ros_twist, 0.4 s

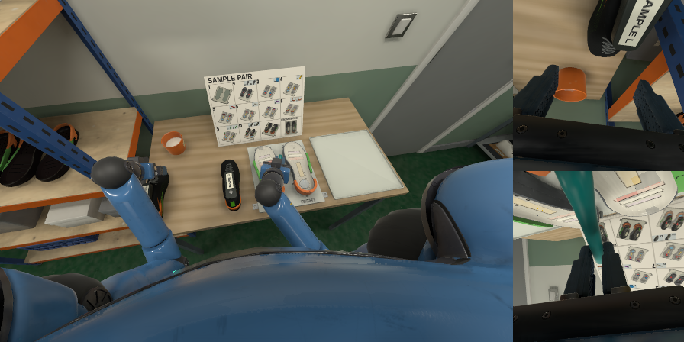R 455 -165 117, 76 -39 -52, 41 91 -8, 15. L 473 309 144, 51 12 -85, -3 99 13, 94. Base. Head -10 60. Camera 96 -11 702, 49 -9 -87, -18 -98 0

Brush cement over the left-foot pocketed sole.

right_twist: {linear: {x: 0.029, y: 0.060, z: 0.000}, angular: {x: -0.02, y: -0.03, z: 0.78}}
right_gripper: {position: 0.000}
left_twist: {linear: {x: 0.000, y: 0.000, z: 0.000}, angular: {x: 0.00, y: 0.00, z: 0.00}}
left_gripper: {position: 0.094}
cmd_vel: {linear: {x: 0.000, y: 0.000}, angular: {z: 0.000}}
head: {pan: 0.00, tilt: 0.00}
